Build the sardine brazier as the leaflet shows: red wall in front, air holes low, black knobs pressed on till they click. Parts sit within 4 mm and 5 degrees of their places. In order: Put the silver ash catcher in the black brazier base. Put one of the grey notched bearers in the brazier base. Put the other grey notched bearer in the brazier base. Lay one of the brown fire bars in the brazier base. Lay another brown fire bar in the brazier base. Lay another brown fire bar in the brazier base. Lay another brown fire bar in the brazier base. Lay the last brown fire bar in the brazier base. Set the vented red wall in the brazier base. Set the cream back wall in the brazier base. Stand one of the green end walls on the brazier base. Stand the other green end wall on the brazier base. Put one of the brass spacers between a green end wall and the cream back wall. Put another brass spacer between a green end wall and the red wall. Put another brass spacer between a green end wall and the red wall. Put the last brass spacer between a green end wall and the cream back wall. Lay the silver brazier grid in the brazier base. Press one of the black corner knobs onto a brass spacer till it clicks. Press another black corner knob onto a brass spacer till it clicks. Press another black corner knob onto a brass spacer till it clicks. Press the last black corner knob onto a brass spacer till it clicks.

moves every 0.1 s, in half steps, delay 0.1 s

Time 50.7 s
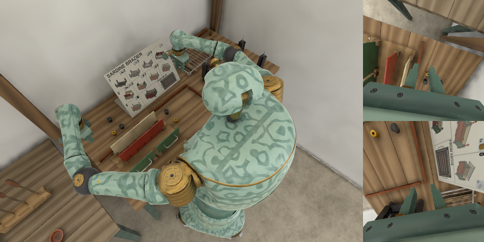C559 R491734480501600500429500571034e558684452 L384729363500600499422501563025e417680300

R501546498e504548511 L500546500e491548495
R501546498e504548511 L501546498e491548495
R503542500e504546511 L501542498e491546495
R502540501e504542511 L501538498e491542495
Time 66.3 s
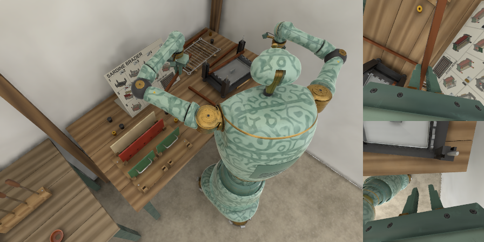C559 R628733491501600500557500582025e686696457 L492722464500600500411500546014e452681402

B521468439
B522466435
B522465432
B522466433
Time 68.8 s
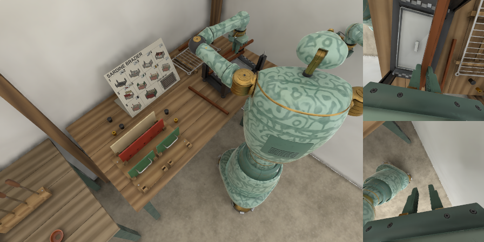C559 R711733483500600499586500551025e751696426 L575736516500600500438500579014e515689479

L500504497
hold
hold
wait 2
L501494498
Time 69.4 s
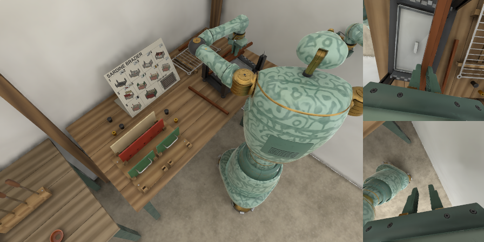C559 R711733483500600499586500551025e751696426 L574739516500600500439500579014e515691478

hold
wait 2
L487526487501498498500
L476556475
L473576476
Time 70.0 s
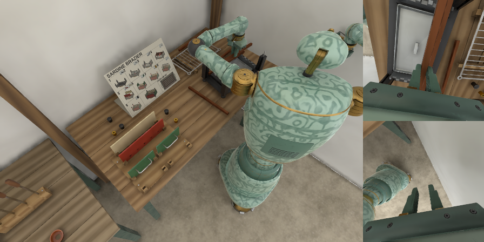C559 R712733483500600499586500551025e751696426 L573743515500600501438500578014e514691478

L484572484
L494558492
L498536496
L498514499
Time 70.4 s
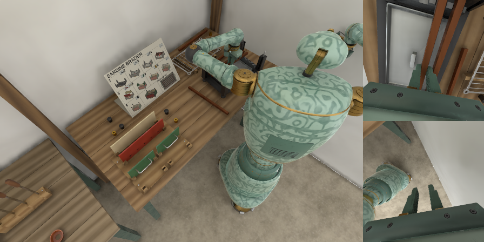C559 R711733483500600499586500551025e751696426 L570757512500600500438500578014e510698474

hold
L500500497
hold
L500496500
hold
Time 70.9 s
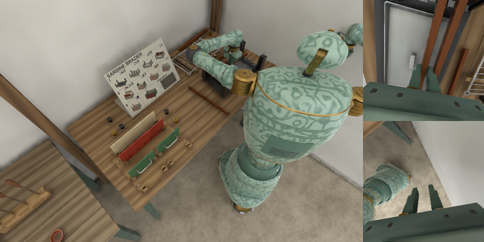C559 R711733483500600500586500551025e751696426 L570758512500600501438499578014e510699474

hold
hold
L498500499500500500510
L498500499500500500507
hold
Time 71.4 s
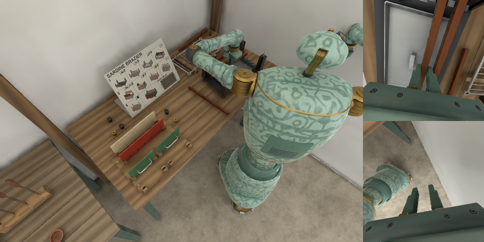C559 R711733483500600500586500551025e751696426 L570758512500600500438500578022e510699474

hold
L501496498
L501476498
L498452499500500500513
L486446514500498500500
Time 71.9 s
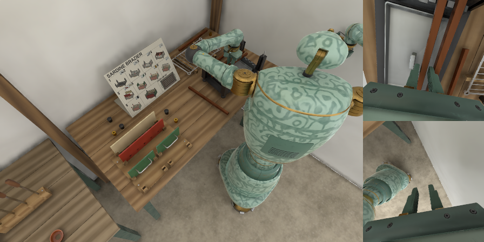C559 R711733483500600500586500551025e751696426 L570756512500600500438500578021e510698474

L469460534500494500500
L450488560500492500500
L438514576500490500500
L432532579500490500500
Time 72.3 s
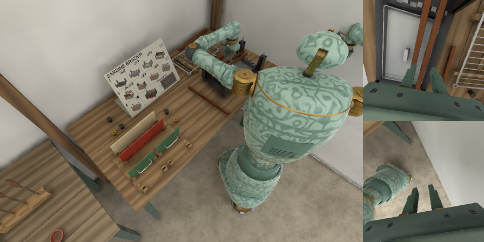C559 R711733482500600500586500551025e751696426 L564749519500600500435500576034e509696474

L435540576500490500500
L449544559502492501500
L469546537502494501500
L486532517
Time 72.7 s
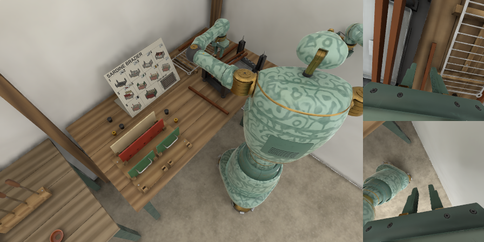C559 R711733483500600500586500551025e751696426 L551756534501600499430501572034e511699475

L495514506
hold
hold
L519504521
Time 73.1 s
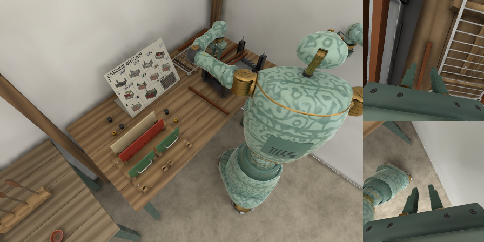C559 R711733483500600500586500551025e751696426 L550760536500600500429500571034e512701476

L541510544
L565518566
L574528577
L566546565502500501500
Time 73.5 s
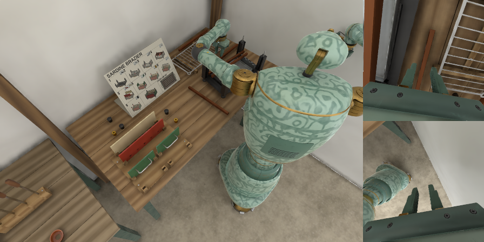C559 R711733483500600500586500551025e751696426 L556763545500600500429500571034e521703483

L547560547
L525560526
L510548510
L502528501
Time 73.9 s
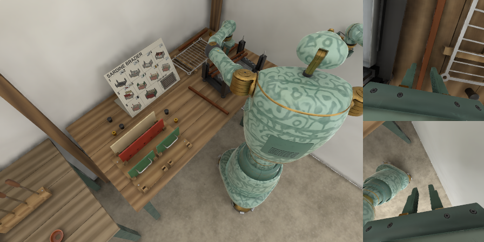C559 R711733483500600500586500551025e751696426 L566774555500600499429500571034e539709491

hold
hold
L500498497
hold
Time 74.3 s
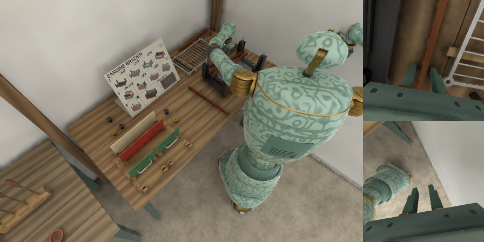C559 R711733483500600500586500551025e751696426 L567777556500600500429500571034e539711491

hold
L500500500500500500466
hold
hold
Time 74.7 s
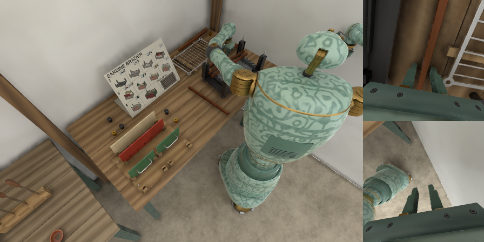C559 R711733483500600500586500551025e751696426 L567777556500600500429500571016e539711490

L500498497
L500492497
L500466497
L501432498500502500500
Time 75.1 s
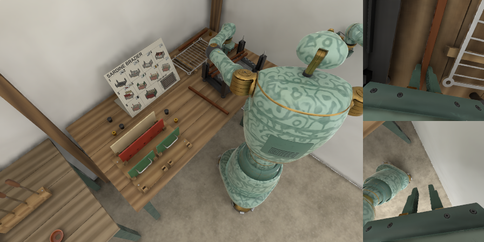C559 R711733483500600499586500551025e751696426 L567776555500600500429500571014e539710490

L501394496e480446502
L503368490500504500500e479434501
L504358483500506500500e477432497
L508362475e476436491
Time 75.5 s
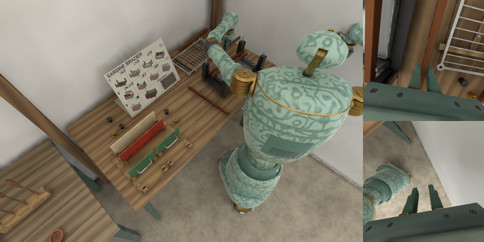C559 R711733483500600499586500551025e751696426 L567756554499600500431500572014e535701491

L510368459501504498500e472436490
L516376443500506500500e467438480
L521396418500506500500e459442474
L526420399500504500500
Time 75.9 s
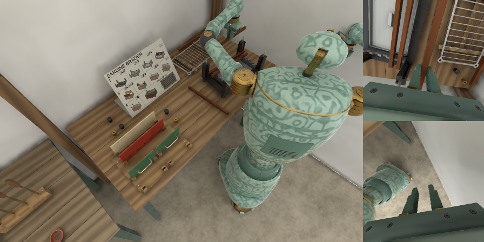C559 R711733483500600499586500551025e751696426 L570729542499600500434499575014e528686487

L531456383498504499500
L534488377498506499500
L530528385498506499500
L525556401498506499500
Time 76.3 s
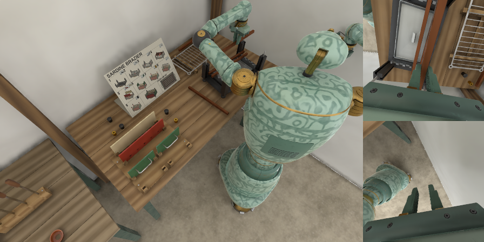C559 R711733483500600499586500551025e751696426 L577726519500600501436499577014e518683480

L517570436
L510566466
L505540488500502500500
L501512496500502500500
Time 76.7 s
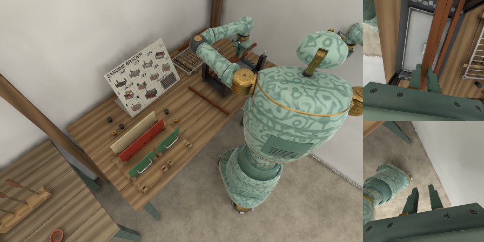C559 R711733483500600499586500551025e751696426 L580740510500600500438500578014e516689479

hold
hold
L485524487
L471554476
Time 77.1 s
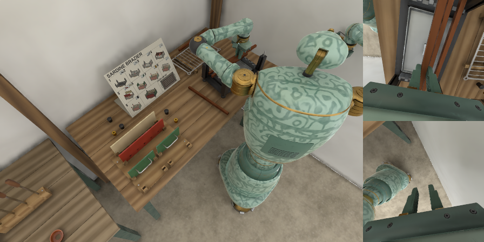C559 R711733483500600500586500551025e751696426 L580740510500600500438500579014e516689479

L472574477
L483570486
L494554495
L498534496
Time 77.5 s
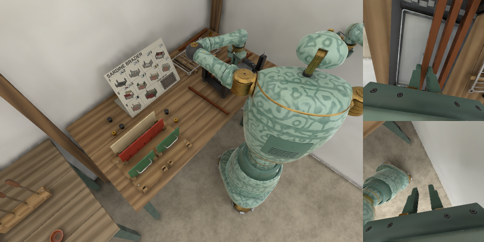C559 R711733483500600499586500551025e751696425 L575756506500600500438500579014e511697475

L500514497
hold
hold
hold
L500496500
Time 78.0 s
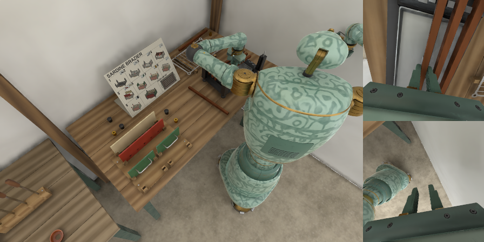C559 R711733483500600500586500551025e751696425 L575758506500600500438500579014e511698475

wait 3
L500500497500500500510
L500500497500500500507
L498498499
R493480502503500497500 L500478500
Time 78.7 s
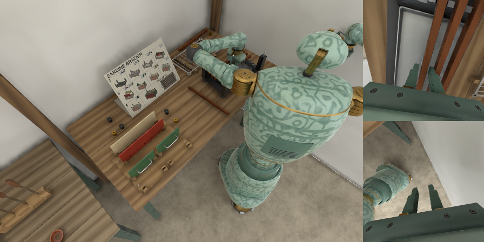C559 R711733482500600500586500551025e751696425 L575758506500600500438500579021e511698475

R484450507505500491500 L500452500502500501513
R464420515509500486500 L498442499
R444404524510500482500 L498452499500500500500
R429398530511500480500e443394557 L498472499
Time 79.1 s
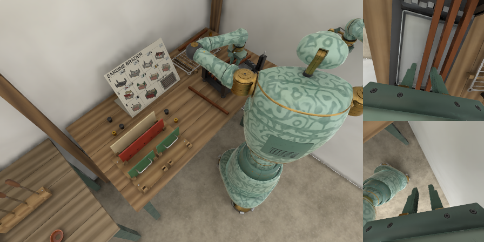C559 R708724484506600503586494551025e749689429 L575751506499600501438499579034e511695475

R425400531511500480500e434388549 Le500494500
R433412528511500483500e435396532
R448432522509500486500 L501498498
R469458513506500492500
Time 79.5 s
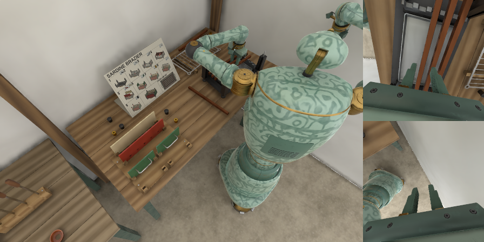C559 R693704490519598511584478549025e736667439 L575748506500600500438499579034e511693475

R488482505
hold
hold
hold
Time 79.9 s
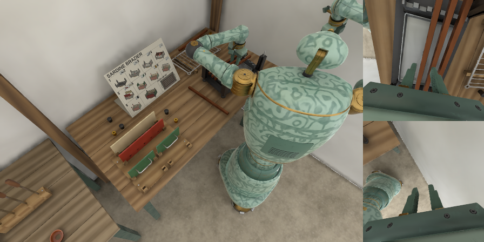C559 R689699492522597513583474549025e732661440 L575747506500600500438499579034e511693475

hold
hold
B500499504
B501498510
B502497516
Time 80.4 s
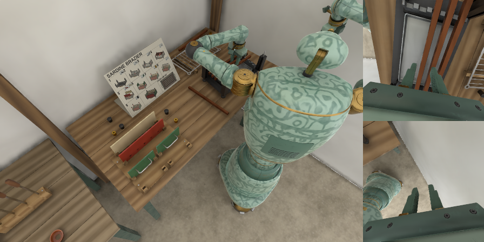C559 R689699493522597513583474549025e732661441 L574747506500600500438499578034e511693475

B502496522
B502495529
R500498497 B503494535
B504493541
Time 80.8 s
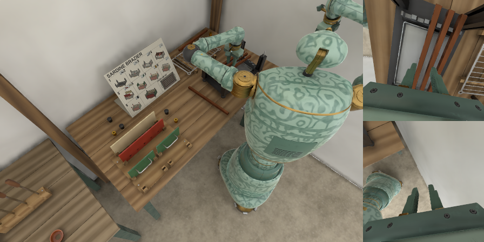C559 R683699498521597515579474555025e730661448 L568747503500600500432499574034e507693468

B504492546
B505491552
B505490556
B506489561
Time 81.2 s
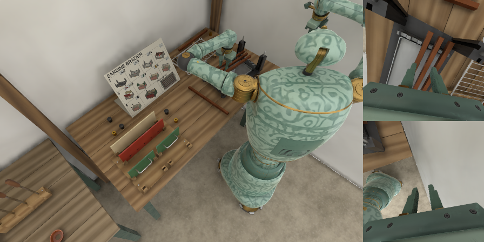C559 R670699507519597518571474565025e724661463 L555747496500600500423499564034e500693454

B506488566
B507487571
B507487575
B507486577
